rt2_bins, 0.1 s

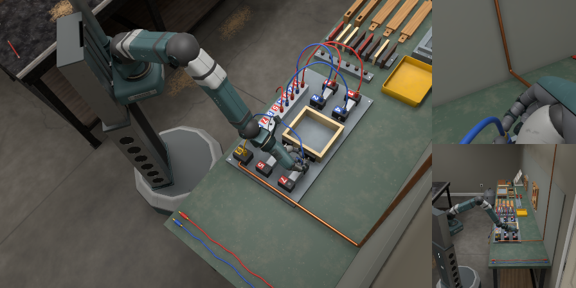R 573 -500 912, 80 -6 -60, -7 -100 1, 3, tips 17 31 106, 19 54 108, 7 43 74. Base. Camera 327 -1014 2100, -3 50 -87, 96 -22 -16

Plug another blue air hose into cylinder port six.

0 129 128 125 128 128 128 255 128 133 125 129 124 125 128 128 127 128 128 128
